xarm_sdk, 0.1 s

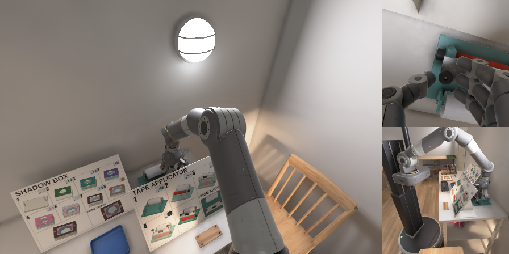R 659 232 98, 0 0 -100, -65 76 0, 32, tips 0 -29 176, 30 26 178, 0 27 178, -30 26 178. Base. Camera 25 155 937, 77 -1 -64, -1 -100 0
arm.set_servo_cartesian([658.9, 232.2, 97.7, 179.9, 0.0, -139.7])
arm.set_gripper_position(181)
arm.move_thumb(0.0, -28.6, 175.8)
arm.move_index(30.3, 26.2, 178.0)
arm.move_middle(0.0, 27.2, 178.0)
arm.move_ring(-30.3, 26.2, 177.7)
base.move(0.0, 0.0, 0.0)

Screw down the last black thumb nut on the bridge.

arm.set_servo_cartesian([659.0, 233.4, 95.5, 179.9, 0.0, -113.2])
arm.set_gripper_position(182)
arm.move_thumb(0.0, -29.2, 176.1)
arm.move_index(30.3, 26.3, 178.0)
arm.move_middle(0.0, 26.8, 177.9)
arm.move_ring(-30.3, 26.3, 177.6)
